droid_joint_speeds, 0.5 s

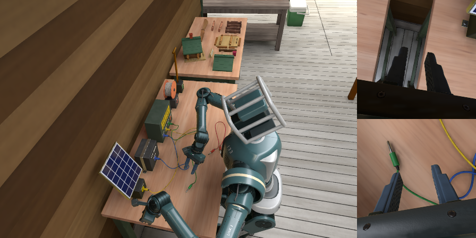R joints 86 33 -101 132 -125 60 49, 340 8 79, 27 44 -85, 86 -51 1, 44. L joints 72 81 -62 121 -107 76 40, 465 365 185, 52 1 -85, 0 -100 -1, 27. Torso joints 386. Base. Camera 77 821 1298, 24 -68 -69, -96 -25 -9

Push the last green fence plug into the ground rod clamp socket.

[-0.07, -0.30, -0.02, -0.14, -0.03, -0.03, -0.05, 0.60, 0.00, 0.00, 0.00, 0.00, 0.00, 0.00, 0.00, 0.76, -0.002, 0.000, 0.000, 0.000]
